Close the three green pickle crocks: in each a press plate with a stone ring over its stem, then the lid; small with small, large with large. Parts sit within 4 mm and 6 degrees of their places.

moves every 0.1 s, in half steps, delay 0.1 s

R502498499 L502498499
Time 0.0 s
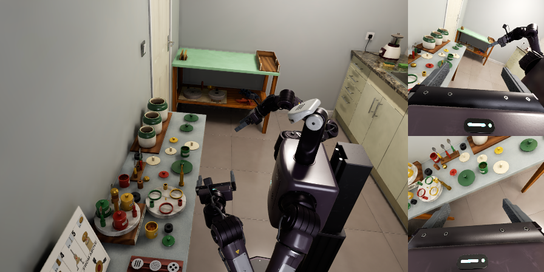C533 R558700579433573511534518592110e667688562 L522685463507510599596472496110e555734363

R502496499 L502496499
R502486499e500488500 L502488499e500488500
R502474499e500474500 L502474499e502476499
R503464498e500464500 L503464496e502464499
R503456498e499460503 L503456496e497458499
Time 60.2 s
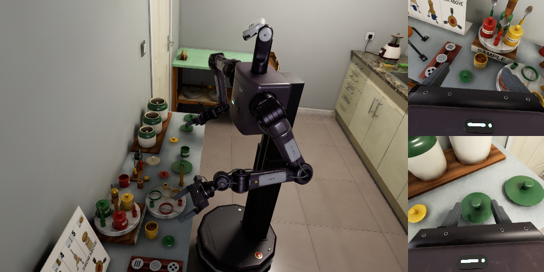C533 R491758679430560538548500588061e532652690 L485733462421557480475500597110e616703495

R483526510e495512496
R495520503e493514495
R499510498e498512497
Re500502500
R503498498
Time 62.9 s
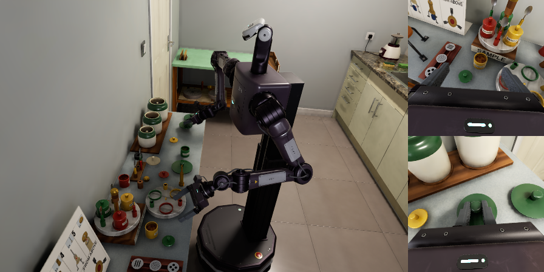C533 R485753678427560531539500592023e541642693 L485733462421557480475500597110e616703495

R456418458501474502500
R450422452501474502500
R448428449500474500500
R444432444500476500500
R442440441500476500500
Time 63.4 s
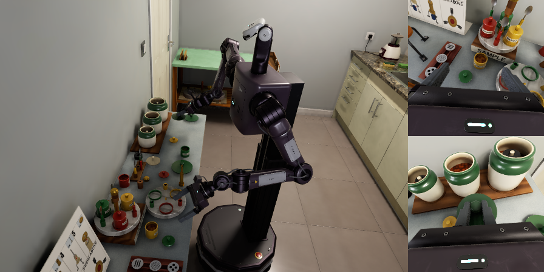C533 R471732665421560512515499599023e553627693 L485733462421557480475500597110e616703495

R438450438498474501500e515500498
R434462436498474501500
R431476433500474500500
R432498435500476500500
R436518439500478500500
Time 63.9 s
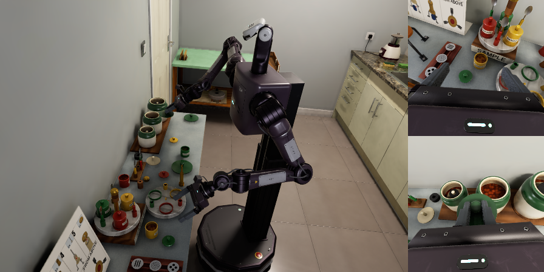C533 R452722648420560493491500600023e549632694 L485733462421557480475500597110e616703495

R451528449500480500500
R469528465501484502500
R487520480499490503500
R498508492
R503500498500500500500
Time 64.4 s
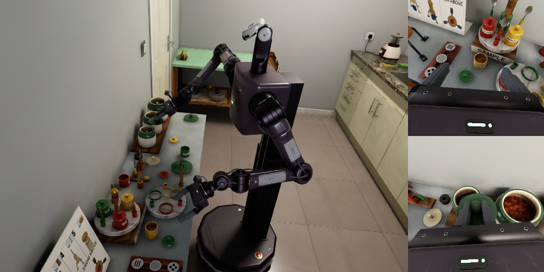C533 R441729638422560481476500597023e539640693 L485733462421557480475500597110e616703495

hold
R502496499
R492496493
R478498480
R463504466
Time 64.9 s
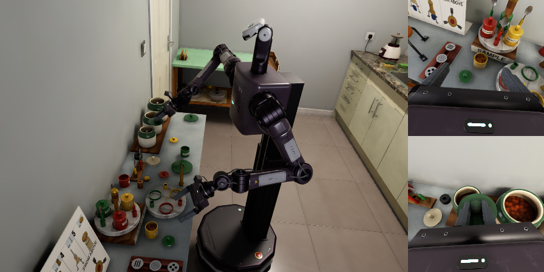C533 R440729637422560482477500597023e537642693 L485733462421557480475500597110e616703495

R450510455
R454514459
R471514473
R488514486
R500516496
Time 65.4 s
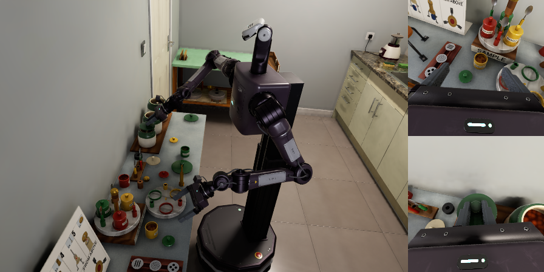C533 R428733628422560482477500597023e527651689 L485733462421558480475500597110e616703495

R503518498
R503516501
R502510499502500499500
hold
hold
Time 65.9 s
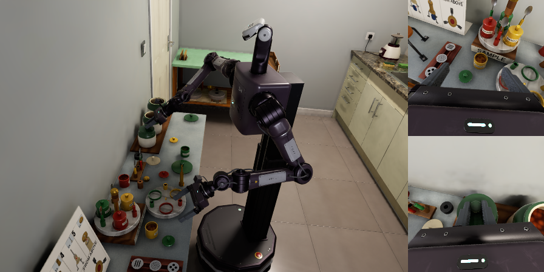C533 R428737628422560482477500597023e526652688 L485733462421557480475500597110e616703495

R504500500500500500523
hold
hold
R502500499
hold
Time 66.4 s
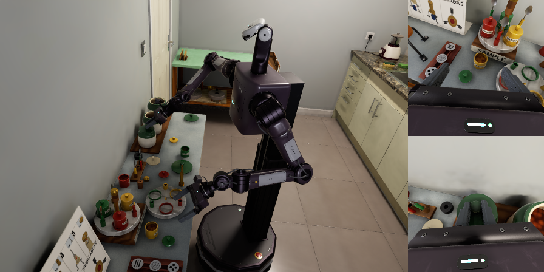C533 R429737628422560482477500597034e526652688 L485733462421557480475500597110e616703495

hold
R502494499
R503480496502498499500
R507464492503494496500
R515446473504490491500
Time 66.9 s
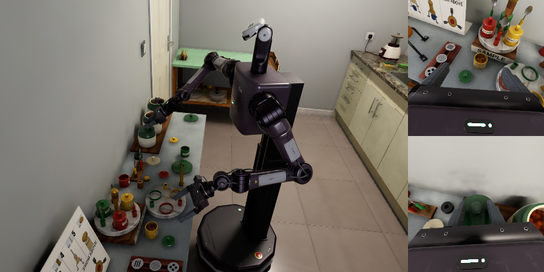C533 R429734627424562481475499597046e527651689 L485733462421557480475500597110e616703495

R521436452505486488500
R533458427505484488500
R542494410507484487500
R541530409507482487500e450528473
R537556418507482487500e447532470
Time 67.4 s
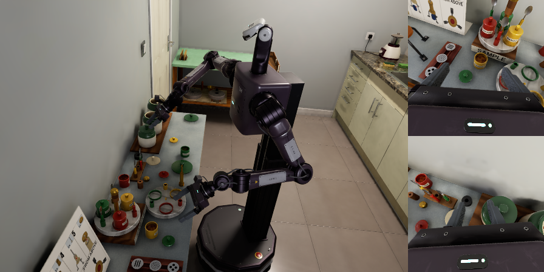C533 R438728607435571473460498592046e522652687 L485733462421557480475500597110e616703495

R535576430506482485500
R531586441504482486500
R527590450505484488500
R523586460505484488500
R517570472504486491500
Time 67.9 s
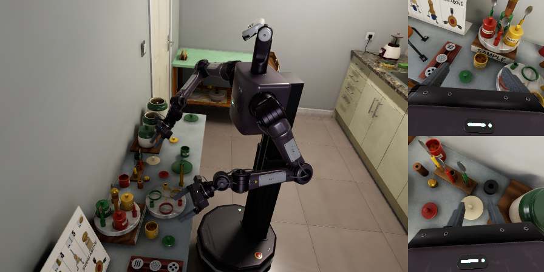C533 R445752591450580468446499584046e510663677 L485733462421557480475500597110e616703495

R512548484503492494500
R508524493
R503506498
hold
hold
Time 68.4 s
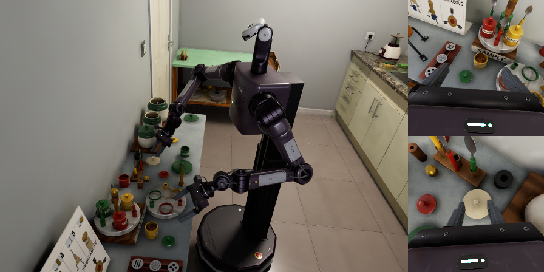C533 R446759589453582467443500582046e508666674 L485733462421557480475500597110e616703495

hold
R500498500500498500500
R496506497500498500488
R489522492
R485534490
R489534492
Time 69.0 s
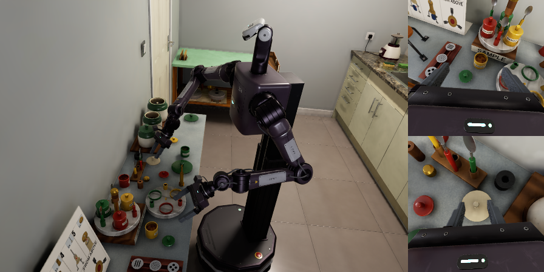C533 R444762588453582467442500581046e507668672 L485733462421557480475500597110e616703495

R495524496
R502510499
hold
hold
hold
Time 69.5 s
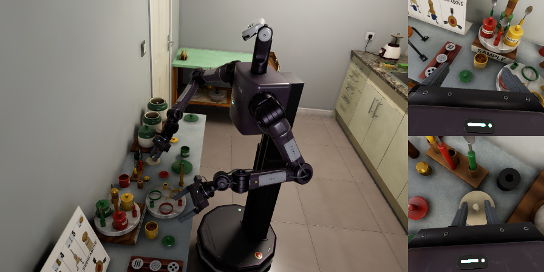C533 R443767587453582467442500581034e506671669 L485733462421557480475500597110e616703495

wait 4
R501498502
hold
hold
R500498500
hold
R502498499500498500474
hold
hold
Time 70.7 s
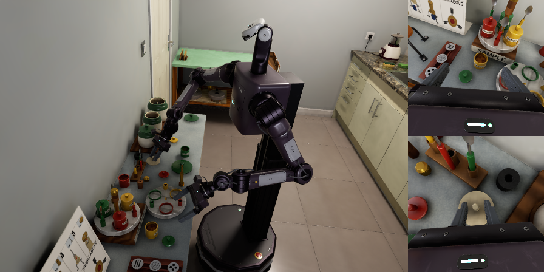C533 R443767587454582467441500581034e506671669 L485733462421557480475500597110e616703495

hold
hold
hold
hold
hold
R503496501500502500500
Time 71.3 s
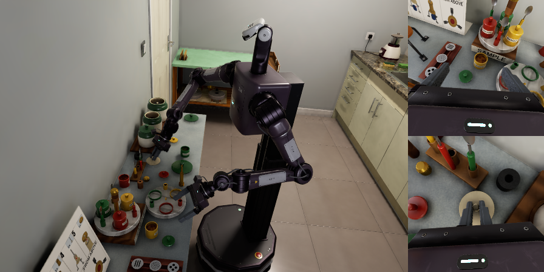C533 R443767587454582467441500581013e506671670 L485733462421557480475500597110e616703495

R501482502500504500500
R501464502500506500500
R499440507500512500500
R499420514500516500500
R499410523500518500500e507458526
